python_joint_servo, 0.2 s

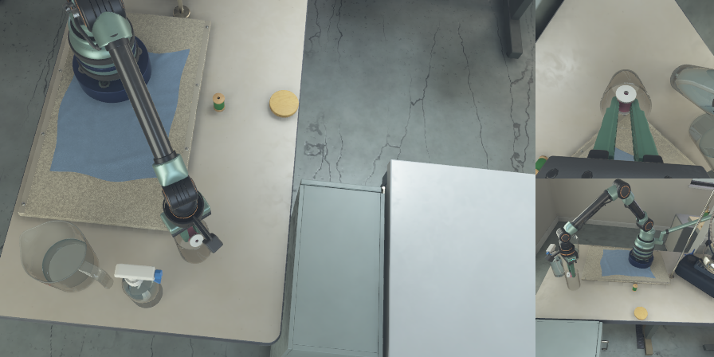R joints 58 39 87 55 172, 252 -407 104, 0 1 -100, -77 -64 0, 16. Camera 383 -712 1166, 1 38 -92, 99 9 5
arm.servo_j([1.017, 0.680, 1.511, 0.959, 3.002])
arm.gripper.move(0.016)

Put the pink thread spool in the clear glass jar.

arm.servo_j([1.019, 0.770, 1.523, 0.854, 3.000])
arm.gripper.move(0.000)
